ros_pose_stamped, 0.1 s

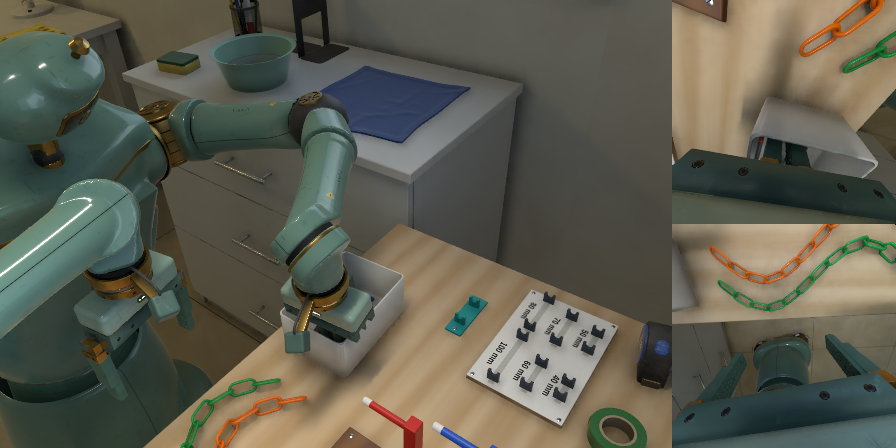R 462 -112 864, 0 0 -100, 0 -100 0, 110. L 623 58 783, 1 17 -99, -100 7 0, 7. Camera 924 -395 1402, -43 68 -60, 87 49 -7
right_pose: {position: {x: 0.4616, y: -0.1122, z: 0.8639}, orientation: {x: -1.000, y: 0.000, z: 0.000, w: 0.000}}
right_gripper: {position: 0.1100}
left_pose: {position: {x: 0.6234, y: 0.0584, z: 0.7826}, orientation: {x: -0.679, y: 0.729, z: 0.058, w: 0.061}}
left_gripper: {position: 0.0067}

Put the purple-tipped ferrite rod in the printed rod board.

right_pose: {position: {x: 0.4614, y: -0.1123, z: 0.8641}, orientation: {x: -1.000, y: 0.000, z: 0.000, w: 0.000}}
left_pose: {position: {x: 0.6231, y: 0.0581, z: 0.8038}, orientation: {x: -0.679, y: 0.729, z: 0.058, w: 0.061}}
left_gripper: {position: 0.0003}
